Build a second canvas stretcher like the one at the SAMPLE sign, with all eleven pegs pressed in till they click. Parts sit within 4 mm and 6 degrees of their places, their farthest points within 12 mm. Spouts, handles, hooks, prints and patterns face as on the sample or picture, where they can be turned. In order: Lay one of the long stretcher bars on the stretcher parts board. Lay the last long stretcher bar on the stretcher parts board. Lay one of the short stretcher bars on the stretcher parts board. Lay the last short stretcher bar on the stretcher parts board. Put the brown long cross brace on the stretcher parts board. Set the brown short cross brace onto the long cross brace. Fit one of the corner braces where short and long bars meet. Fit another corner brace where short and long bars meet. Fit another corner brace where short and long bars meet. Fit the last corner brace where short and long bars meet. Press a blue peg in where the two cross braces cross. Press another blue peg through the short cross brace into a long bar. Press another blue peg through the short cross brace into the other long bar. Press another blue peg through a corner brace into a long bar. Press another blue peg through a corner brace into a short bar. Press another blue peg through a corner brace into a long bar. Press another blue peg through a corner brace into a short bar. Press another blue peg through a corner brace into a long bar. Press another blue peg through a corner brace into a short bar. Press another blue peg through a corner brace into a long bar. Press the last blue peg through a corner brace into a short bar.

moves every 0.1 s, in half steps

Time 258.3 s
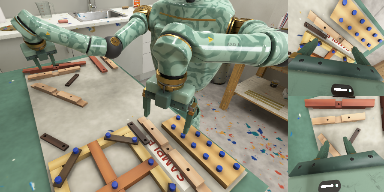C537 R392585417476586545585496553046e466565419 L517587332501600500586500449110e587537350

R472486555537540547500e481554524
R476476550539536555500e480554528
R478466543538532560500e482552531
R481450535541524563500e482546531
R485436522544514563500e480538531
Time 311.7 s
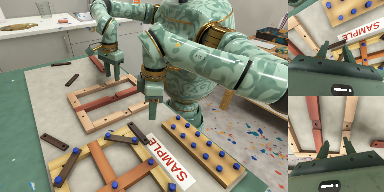C537 R465597412498600499420499560046e446536481 L508590346501600500499500400046e573544313

R463500566503464500500
R463500566500466500500
R463498569500466500500
R463498569501466501500
R463498569503466500500
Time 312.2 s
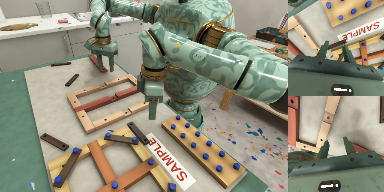C537 R454597430498600499405499530046e444534501 L508590346501600500499500400046e573544313

R465500567501466499500
R462500567500464500500
R462500567501464501500
R463498569503466500500
R465498567503466500500
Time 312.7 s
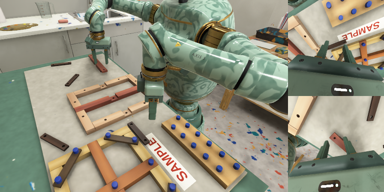C537 R444597449499600500400499497046e446533521 L508590346501600500499500400046e573544313

R465500567501466501500
R462498567500466500500
R462500567501464499500
R462500567503464500500
R463502566501466501500
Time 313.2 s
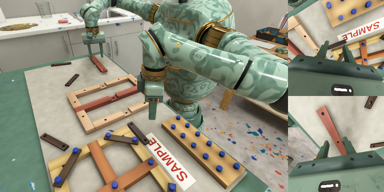C537 R434598467500600500407500464046e452533537 L508590346501600500499500400046e573544313

R469514557501470501500
R476530548501476501500
R485534528501486501500
R494528508
R499516501500498500500
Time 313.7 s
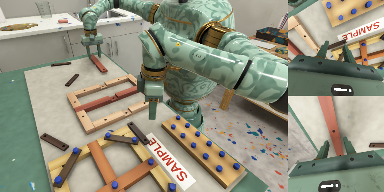C537 R428604478499600500415499448046e455536544 L508590346501600500499500400046e573544313

hold
R501500501
hold
hold
R501512499
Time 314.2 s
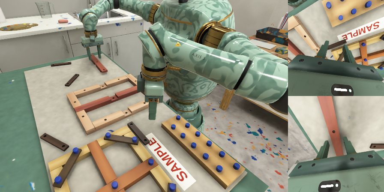C537 R428605478499600500415499447046e455537544 L508590346501600500499500400046e573544313

R500524500501502499500
R501528501
R501524501
R501512501
R501504501
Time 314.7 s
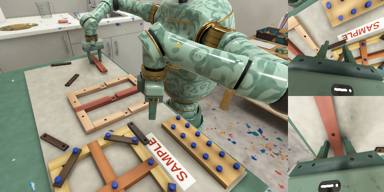C537 R428611478500600501415500448046e454539543 L508590346501600500499500400046e573544313

hold
R500500500500500500460
R500498500500500500460
R503498500500500500461
hold
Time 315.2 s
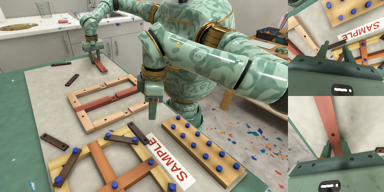C537 R428611478500600501415500448029e454539543 L508590346501600500499500400046e573544313

hold
hold
R500478500
R500456500
R506442489
R513440473500498500500
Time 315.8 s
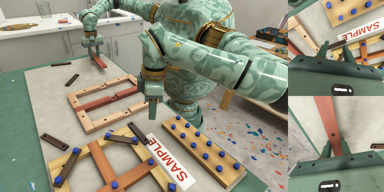C537 R429604477500600501414500448029e454536543 L508590346501600500499500400046e573544313

R525458445e484472460
R537480420e473480437
R541494407499498499500e470484426
R543498406e472492419
R543498403497498500500
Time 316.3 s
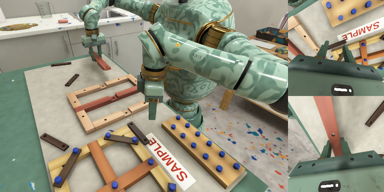C537 R438598456500600501415501447029e448531526 L508590346501600500499500400046e573544313

R543500403
R543500403500498500500
R543500406500496500500
R544500405
R543498403497498500500
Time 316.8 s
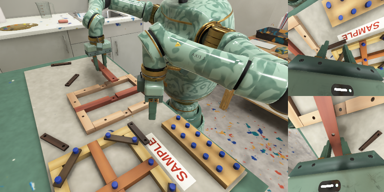C537 R449598430499600502417500445029e444531500 L508590346501600500499500400046e573544313

R543500403
R543500406497498500500
R543500406
R541500407499498499500
R536506419
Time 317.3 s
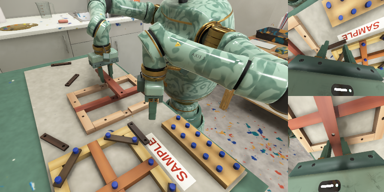C537 R461598404500600501417501444029e450532473 L508590346501600500499500400046e573544313

R525514440497498500500
R513522468
R504526490
R500524500
R499520501
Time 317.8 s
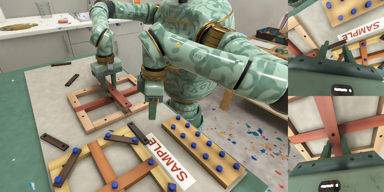C537 R464604395500600500418500443029e453537465 L508590346501600500499500400046e573544313

R499512501
hold
hold
hold
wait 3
R500502500
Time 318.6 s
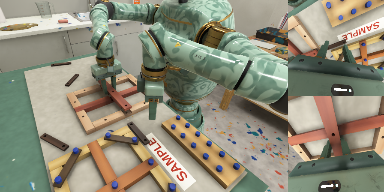C537 R464606395500600500418500443029e453538465 L508590346501600500499500400046e573544313

R500506500501500501500
R500508500
R500510500
R501510501499500501500
R501510501
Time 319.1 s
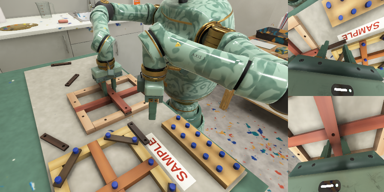C537 R464608395499600501418499443029e453539465 L508590346501600500499500400046e573544313

R500510500
R500510500
R500510500500500500500
R500510500
R501506501
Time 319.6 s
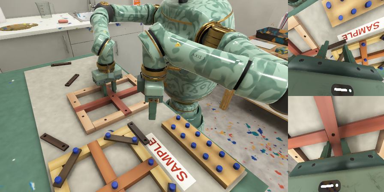C537 R463611395499600501418500443029e453541464 L508590346501600500499500400046e573544313

R501502501
hold
hold
R500500500500500500517
hold
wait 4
